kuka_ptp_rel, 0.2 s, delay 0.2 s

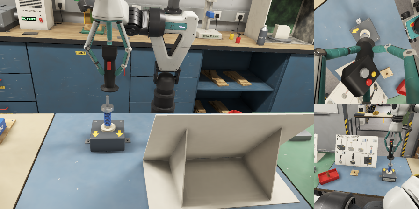R joints 139 49 -121 85 -63 97 88, 542 -265 262, 0 1 -100, -55 84 1, 31, tips 0 -22 198, 17 11 198, -20 12 199. Torso joints 292. Base. Camera 1224 -207 526, -87 12 -48, 9 99 8

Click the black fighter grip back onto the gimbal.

PTP_REL {A1 0.00, A2 -0.02, A3 0.03, A4 0.05, A5 0.01, A6 0.00, A7 0.07}
GRIP(15.8)
